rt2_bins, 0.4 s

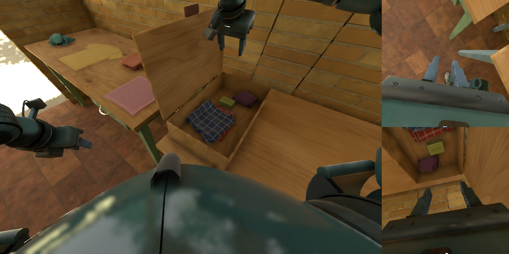R 583 -225 305, 36 -34 -87, 69 72 0, 63. L 357 311 130, 34 0 -94, 0 -100 0, 28. Base. Head -8 52. Camera 104 -10 493, 61 -9 -79, -14 -99 0

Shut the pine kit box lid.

0 130 153 195 135 121 127 132 128 128 128 128 128 128 189 128 128 128 128 128
